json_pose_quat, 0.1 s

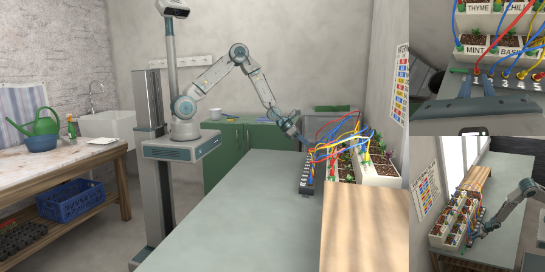R 621 256 91, 71 14 -69, 19 -98 0, 24. Base. Camera 718 -1151 472, -42 88 -23, 91 42 -6
{"arm": {"position": [0.621, 0.256, 0.091], "rotation": [0.038, -0.915, -0.088, -0.392], "gripper": 0.024}, "base": [0.000, 0.000, 0.000]}

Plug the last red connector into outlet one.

{"arm": {"position": [0.585, 0.242, 0.122], "rotation": [0.038, -0.935, -0.102, -0.339]}}
